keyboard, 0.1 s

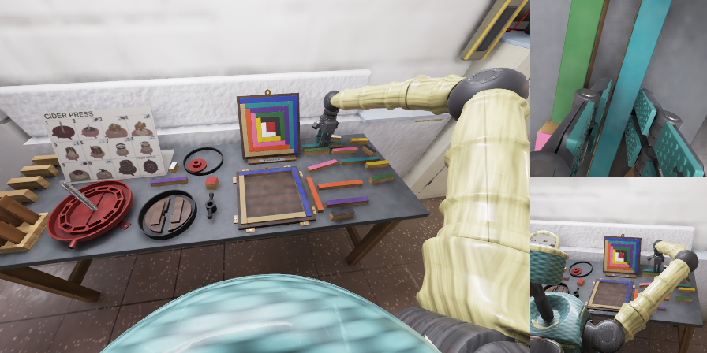R 301 611 807, 0 100 0, -13 0 99, 27. Base. Camera 1347, 0 73 68, 100 0 0

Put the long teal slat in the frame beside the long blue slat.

> a1 w1 x11
